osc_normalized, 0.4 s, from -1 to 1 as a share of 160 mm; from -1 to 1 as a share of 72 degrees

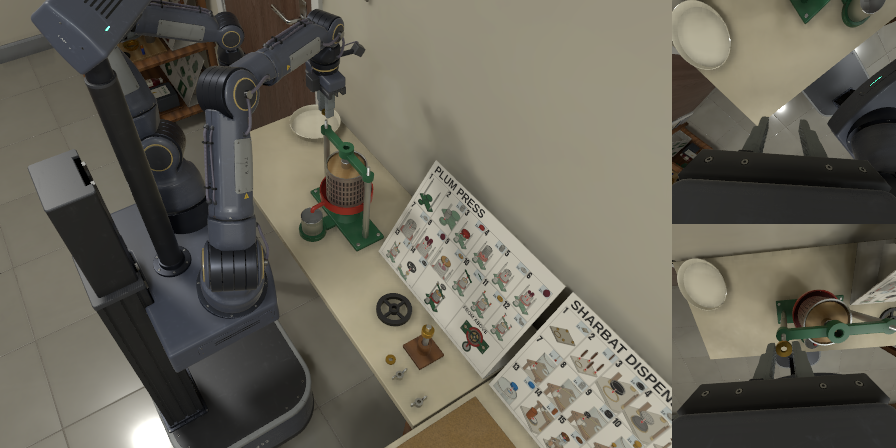R 454 82 310, 0 0 -100, -1 -100 0, 23. L 305 276 252, 0 0 -100, -71 -70 0, 43. Base. Camera -111 -887 1236, 33 54 -78, 85 -53 -1

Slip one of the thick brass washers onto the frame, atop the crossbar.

[-0.006, -0.001, -0.043, 0.000, 0.000, 0.000, 1.00, 0.000, 0.000, 0.000, 0.000, 0.000, 0.000, 0.22, 0.000, 0.000, 0.000]
